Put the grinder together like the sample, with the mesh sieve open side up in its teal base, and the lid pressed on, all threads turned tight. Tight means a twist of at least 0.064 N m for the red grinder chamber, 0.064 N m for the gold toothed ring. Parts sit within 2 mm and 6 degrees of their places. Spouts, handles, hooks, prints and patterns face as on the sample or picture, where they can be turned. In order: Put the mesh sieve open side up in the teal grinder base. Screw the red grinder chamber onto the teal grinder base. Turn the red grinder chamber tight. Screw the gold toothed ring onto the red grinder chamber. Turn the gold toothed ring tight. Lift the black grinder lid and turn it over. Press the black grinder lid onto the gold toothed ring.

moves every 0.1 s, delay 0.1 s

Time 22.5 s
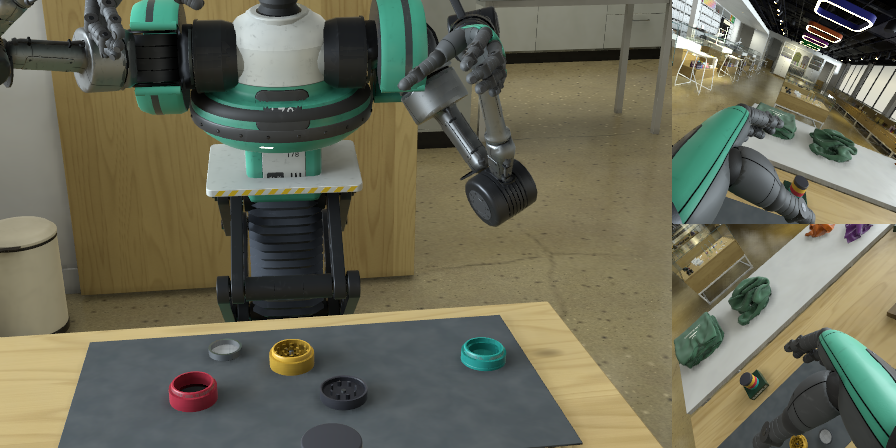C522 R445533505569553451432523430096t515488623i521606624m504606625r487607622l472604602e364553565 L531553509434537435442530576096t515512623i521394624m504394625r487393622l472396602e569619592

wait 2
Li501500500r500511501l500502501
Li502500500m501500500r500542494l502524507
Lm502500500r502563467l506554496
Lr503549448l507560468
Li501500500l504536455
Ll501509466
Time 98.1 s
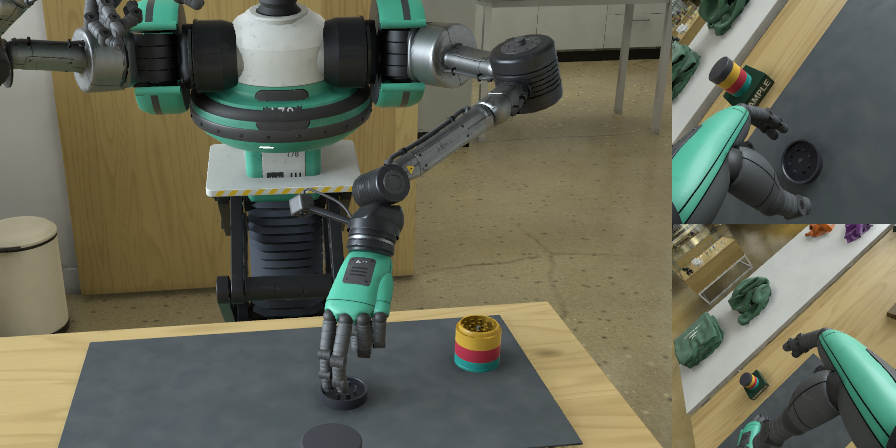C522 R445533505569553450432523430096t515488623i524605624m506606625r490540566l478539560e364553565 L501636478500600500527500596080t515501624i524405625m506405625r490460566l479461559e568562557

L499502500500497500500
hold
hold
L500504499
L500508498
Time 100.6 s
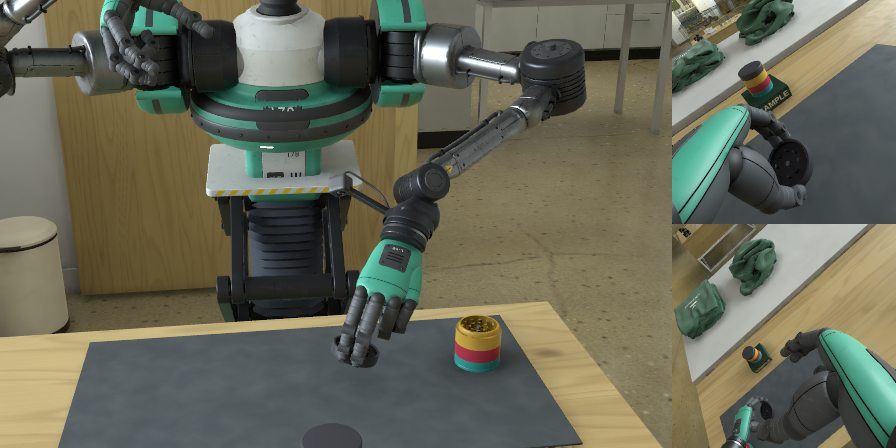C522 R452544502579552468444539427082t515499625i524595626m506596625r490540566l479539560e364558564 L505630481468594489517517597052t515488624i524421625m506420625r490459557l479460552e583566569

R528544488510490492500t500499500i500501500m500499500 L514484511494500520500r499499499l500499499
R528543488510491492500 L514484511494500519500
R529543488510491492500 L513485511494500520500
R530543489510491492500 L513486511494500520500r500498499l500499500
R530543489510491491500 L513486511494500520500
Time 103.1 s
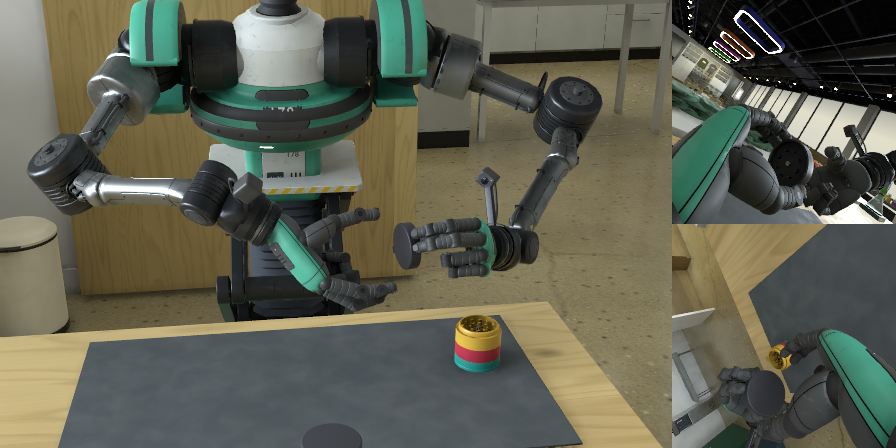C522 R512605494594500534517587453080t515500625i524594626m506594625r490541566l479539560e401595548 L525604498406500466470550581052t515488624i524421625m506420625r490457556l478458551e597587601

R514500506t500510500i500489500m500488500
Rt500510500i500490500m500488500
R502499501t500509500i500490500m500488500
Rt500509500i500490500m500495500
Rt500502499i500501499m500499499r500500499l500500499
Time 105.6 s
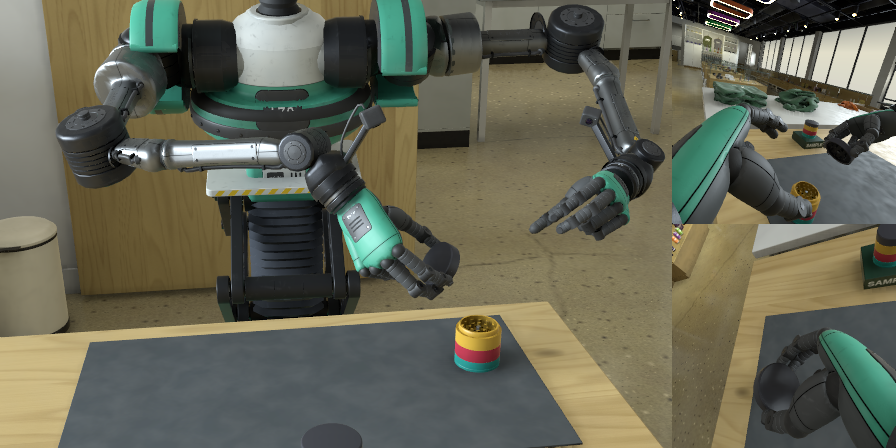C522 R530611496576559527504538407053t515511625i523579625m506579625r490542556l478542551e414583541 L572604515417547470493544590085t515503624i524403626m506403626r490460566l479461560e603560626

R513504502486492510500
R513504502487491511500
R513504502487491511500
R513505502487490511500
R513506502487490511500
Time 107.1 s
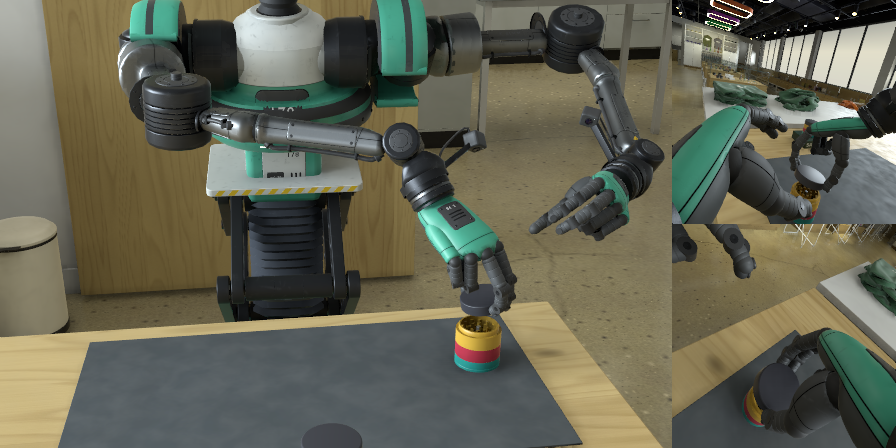C522 R546623498516599506552497415053t516511625i523579625m506579625r490542556l478542551e443571542 L572604515417547470493544590085t515503624i524403626m506403626r490460566l479461560e603560626

R503506501495489511500
R502504501496492509500
R501502501498495505500t500523496r500501499
hold
hold
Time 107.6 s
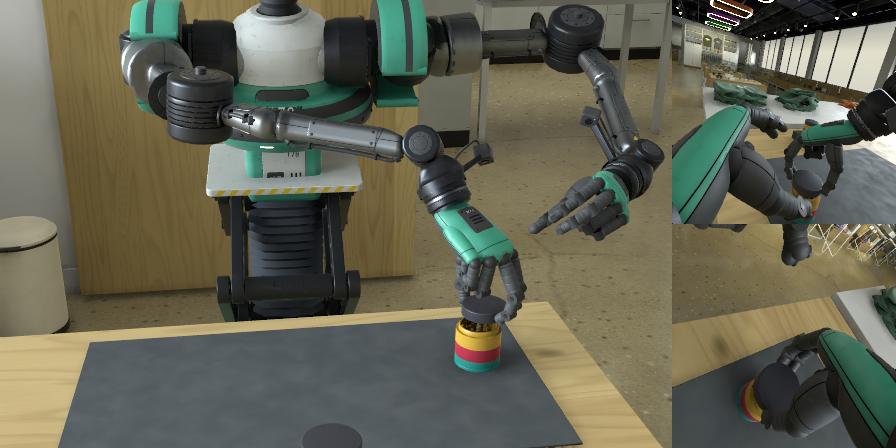C522 R547626498500600500565500424053t515511624i523579625m506579625r490542556l478542551e451569545 L572604515417547470493544590085t515503624i524403626m506403626r490460566l479461560e603560626

hold
hold
R498502500
R496506499
R495510499
R496511499e497511500
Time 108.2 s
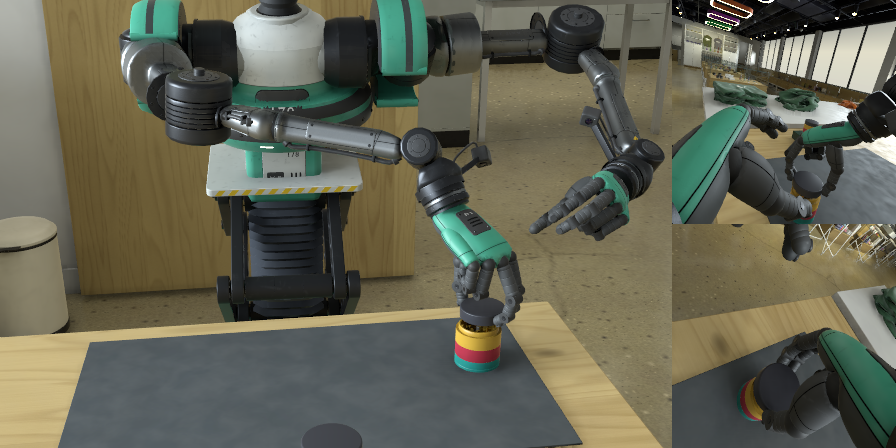C522 R546627498500600500565500424053t515511624i523579625m506579625r490543556l478542551e450570545 L572604515417547470493544590085t515503624i524403626m506403626r490460566l479461560e603560626

R498509499e499512501
R499506499e500510501
R500503500
hold
hold
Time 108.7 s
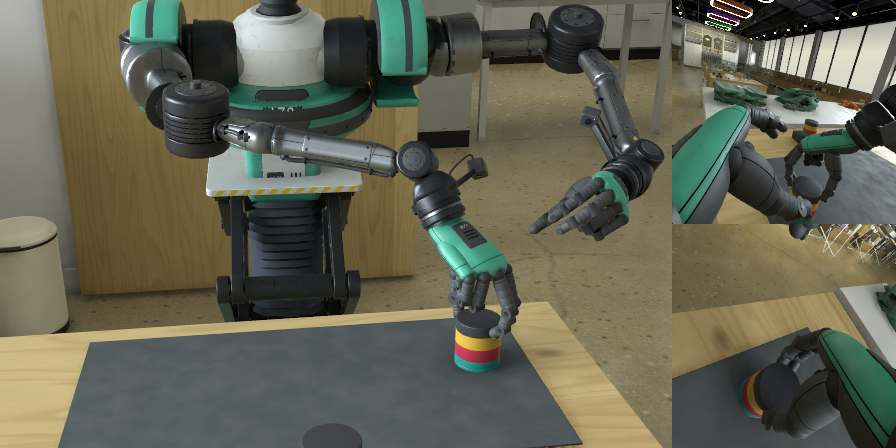C522 R545631497500600500565500424053t515511624i523579625m506579625r490543556l478542551e449574545 L572604515417547470493544590085t515503624i524403626m506403626r490460566l479461560e603560626

hold
R500500501t501512499i500495499m500493499
R499499501t500501500i500500501m500499500
R499498501t500499500i500501500m500501500
R499496501t500499500i500501500m500501500
R499491501t500498500i500502500m500502500
R499488501t500497500i500502500m500502500
R497488504t500493500i499508500m500508500r500500503l500499503
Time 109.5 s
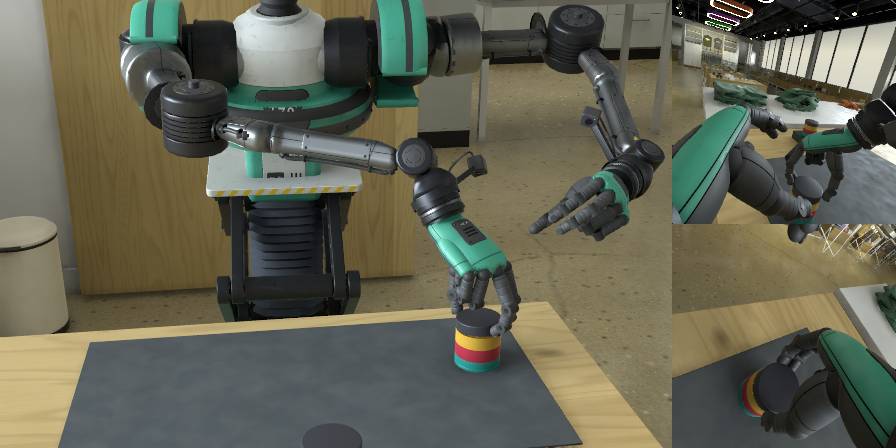C522 R545629498500600500565500424058t515509624i524582626m506582625r490543556l478542551e449573544 L572604515417547470493544590085t515503624i524403626m506403626r490460566l479461560e603560626

R493491509t500495500i500507500m500507500r500499504
R487496515t500498500r500498507l501498506
R483500520
R486504517r500501503l500500503
R491506510r500500502l500500502
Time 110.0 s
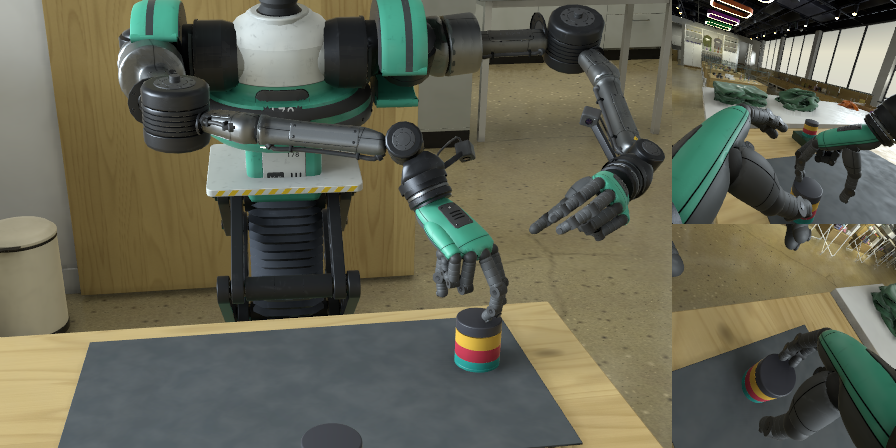C522 R540626503500600500565500424071t515504624i524589626m506590625r490541563l479539557e441571541 L572604515417547470493544590085t515503624i524403626m506403626r490460566l479461560e603560626

R497509504r500500502l500500502
R499510501r500499502
R499513501m501499500
R499515501
R499515500m501499501
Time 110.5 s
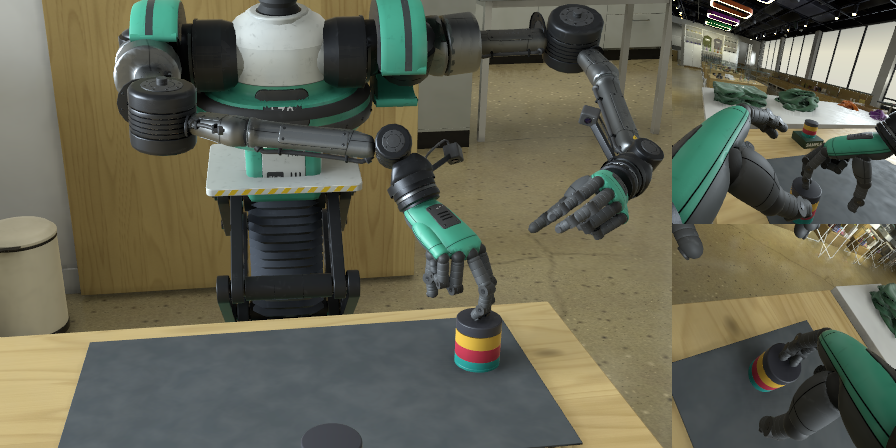C522 R538628506502600498565498424071t515504624i524590626m506590624r490541565l478539559e438572541 L571604515417547470493544589085t515503624i524403626m506403626r490460566l479461560e603560626

R500513500
R500507501m501498502
R500500500
R502496498i500500499
R505493495
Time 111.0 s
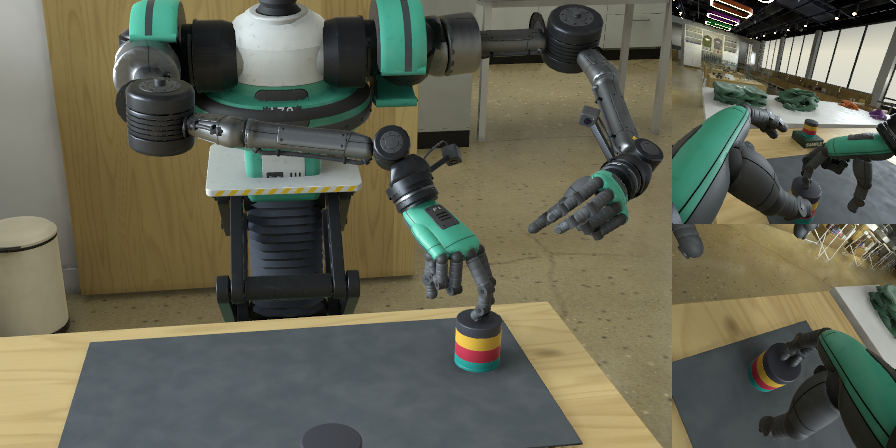C522 R538628505502600498565498424071t515504624i524590626m506590625r490541566l478539559e438572541 L571604515417547470493544590085t515503624i524403626m506403626r490460566l479461560e603560626

R511493488501500501500
R515496482i500500501
R515502483i500500501m499501499
R511506487
R506510492
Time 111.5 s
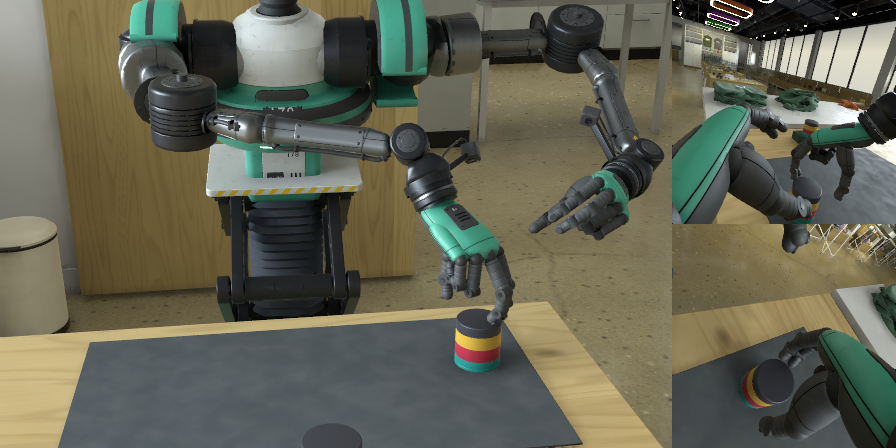C522 R544626500500600500565500424070t515504624i524590626m507589626r490541566l478539559e446571543 L572604515417547470493544590085t515503624i524403626m506403626r490460566l479461560e603560626

R503511496t500503500i500498500m500497500
R501509499t500508500i500493500m500491500
R500504500t500512500i500489500m500488500
Rt500511500i500489500m500489500
Rt500498500i500495500m500499500
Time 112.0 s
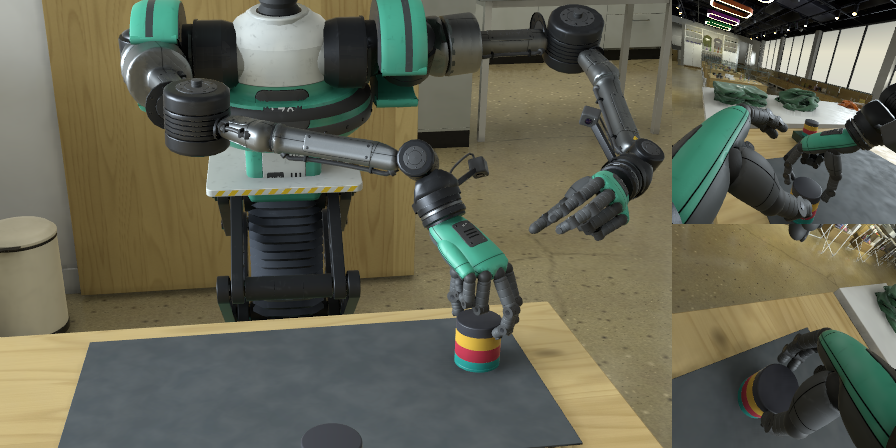C522 R545630497500600500565500424057t515510624i524583626m506581625r490541566l478539559e449573545 L572604515417547470493544590085t515503624i524403626m506403626r490460566l479461560e603560626

R500499500t501503500i499499500m500498499
R500497500t501512499i499495499m500494498r500500498l501500498
R500495500t501522498i499491499m500490498r500500497
R500495500t501523497i499490499m500489498l501500497
R500496500t501523496i499489498m500488497r500500497
Ri499488498m500487497r500500497l500500498
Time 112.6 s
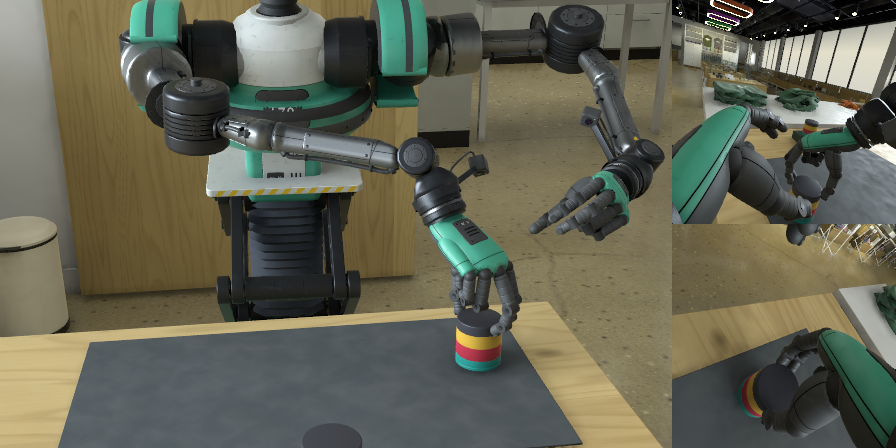C522 R545629497500600500565500424053t515512625i524579626m506580625r490540563l479539557e449573545 L572604515417547470493544590085t515503624i524403626m506403626r490460566l479461560e603560626

Rr500500497l500500498
Rr500500497l500500498
hold
R499500501r500501497l500501498
R499501501
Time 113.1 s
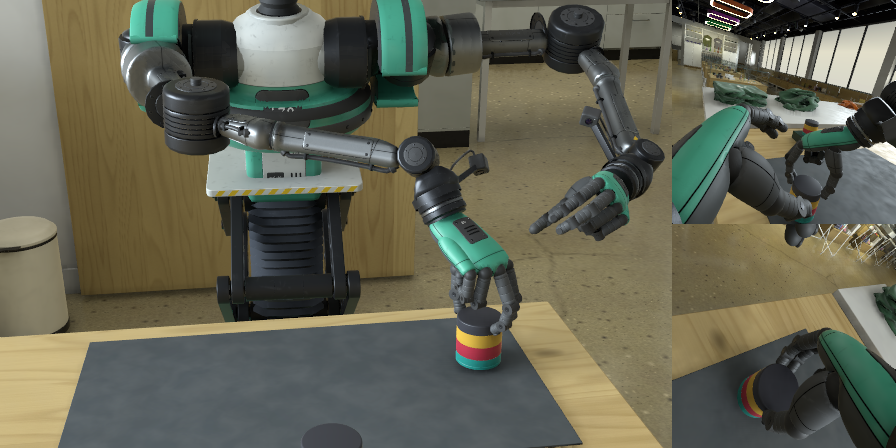C522 R545629497500600500565500424053t515511624i524579625m506579625r491540559l479540554e449573545 L572604515417547470493544590085t515503624i524403626m506403626r490460566l479461560e603560626

R499502500
R500501500t501520498i499491499m500490498r499501499l500501499
Rt500508500i499496500m500496500r500501500
R500498501t500499500i500501500m500501500r500500501l500500501
R500496500t500499500i500501500l500499501
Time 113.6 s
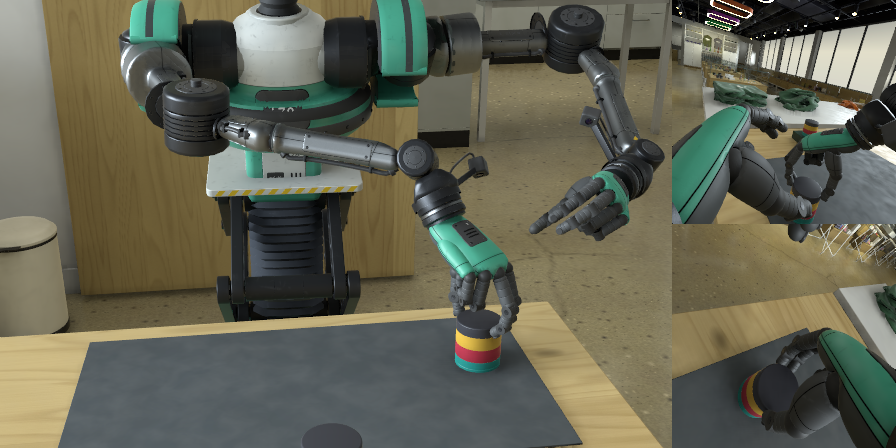C522 R545630497500600500565500424054t515510624i524579626m506580626r490542557l478541552e449573545 L572604515417547470493544590085t515503624i524403626m506403626r490460566l479461560e603560626

R500494500t500499500i500502500m500501500r500499500
R499491500499500496500t500498500i500502500m500502500
R497488501499500491500t500496500i500505500m500505500
R494484501498500486500t500492500i500510500m500510500r500499504l500500502
R493480501498500483500t500488500i500514500m500514500l500500503
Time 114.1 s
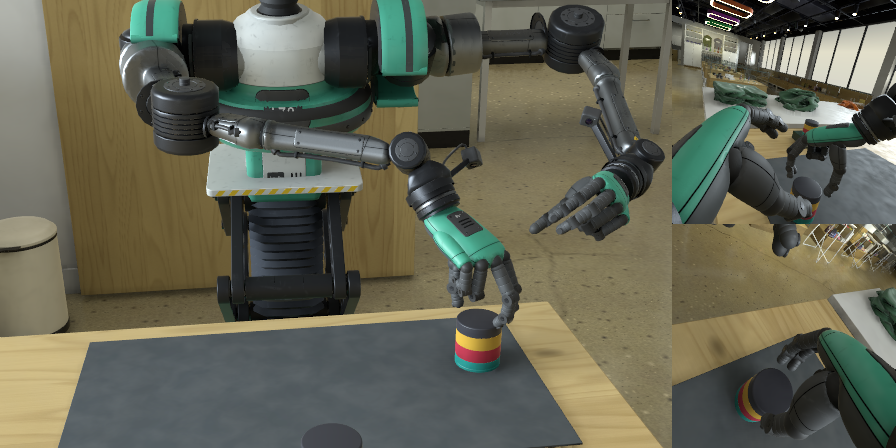C522 R545626497508600499564494424063t515506624i524584626m506584626r491541557l478540553e446572543 L572604515417547470493544590085t515503624i524403626m506403626r490460566l479461560e603560626

R491477502498500482500t500492500l501499503
R490474502498500482500r499501504l500500502e463509494
R489473502498500482500l500500502
R488475502498500481500r500501503
R487477502497499481500r500500502l500500502
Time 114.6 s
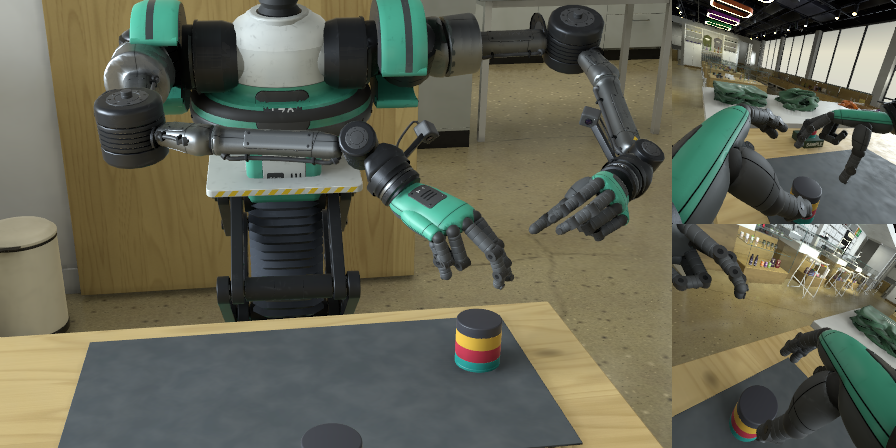C522 R542613498539592494558471424085t514497624i524596626m506597626r490541564l478540557e427576539 L572604515417547470493544590085t515503624i524403626m506403626r490460566l479461560e603561626

R487481502498499482500
R490486502498500484500l501500501
R493491501498500486500
R496496501499500491500r500500501l501499501
hold
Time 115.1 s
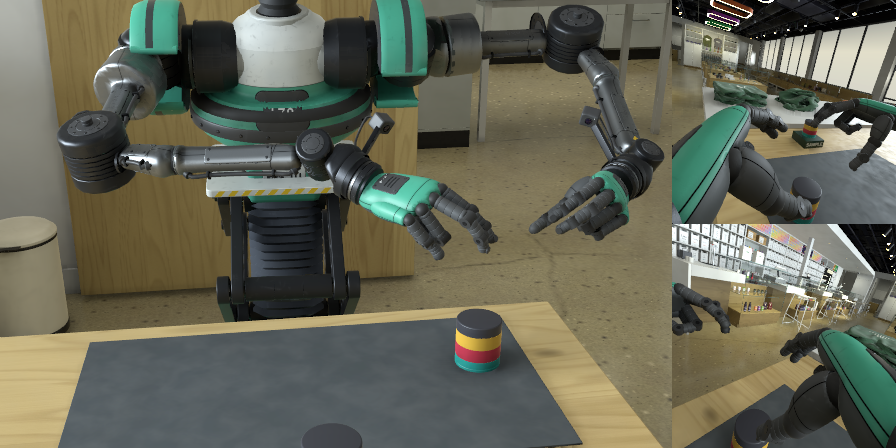C522 R537605498563577491548453426085t514497624i524597626m506597626r490541566l479540559e414585541 L572604515417547470493544590085t515503624i524403626m506403626r490460566l479461560e603560626

hold
hold
hold
hold
hold
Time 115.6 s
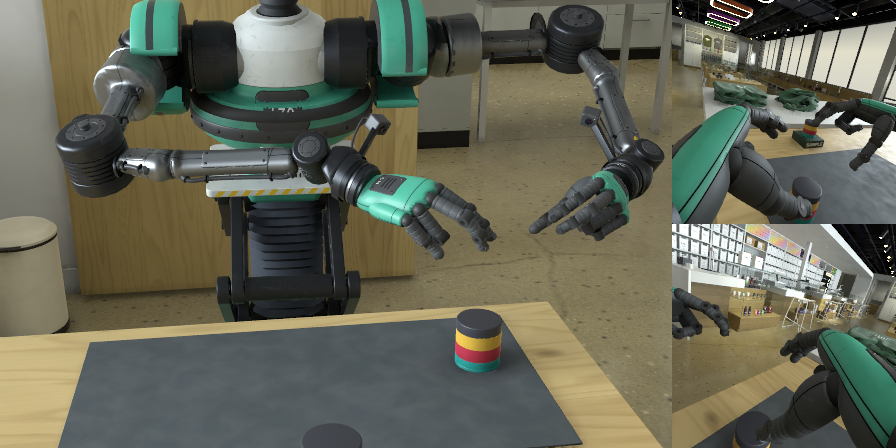C522 R537605498564576491547452426085t514497624i524597626m506597626r490540566l479539559e413587542 L572604515417547470493544590085t515503624i524403626m506403626r490460566l479461560e603560626

hold
hold
hold
hold
hold
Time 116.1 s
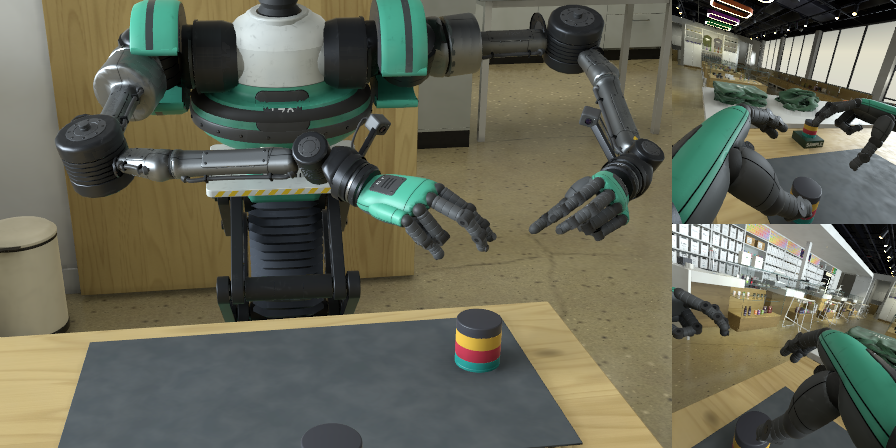C522 R537605498564577491547452426085t514497624i524597626m506597626r490540566l479539559e413587542 L572604515417547470493544590085t515503624i524403626m506403626r490460566l479461560e603560626

done
